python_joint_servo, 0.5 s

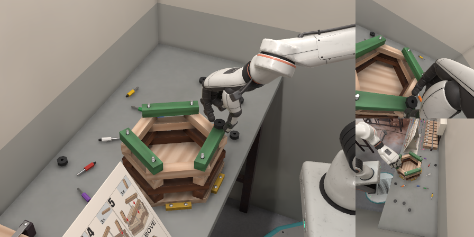R joints -8 -29 133 -51 63 45, 445 -31 181, 0 -1 -100, 77 -63 0, 19, tips 21 38 176, 22 96 178, 9 61 105, -14 57 94, -30 55 85. Torso joints 404. Base. Camera 424 879 969, 11 -75 -65, -99 -15 0
arm.servo_j([-0.142, -0.501, 2.319, -0.885, 1.104, 0.789])
arm.gripper.move(0.019)
arm.move_thumb(0.021, 0.038, 0.176)
arm.move_index(0.022, 0.096, 0.178)
arm.move_middle(0.009, 0.061, 0.105)
arm.move_ring(-0.014, 0.057, 0.094)
arm.move_little(-0.030, 0.055, 0.085)
torso.move(0.404)
base.move(0.000, 0.000, 0.000)

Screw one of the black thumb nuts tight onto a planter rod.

arm.servo_j([-0.172, -0.484, 2.309, -0.939, 1.167, 0.874])
arm.gripper.move(0.012)
arm.move_thumb(0.021, 0.042, 0.176)
arm.move_index(0.022, 0.089, 0.178)
arm.move_middle(0.009, 0.062, 0.105)
arm.move_little(-0.030, 0.056, 0.084)
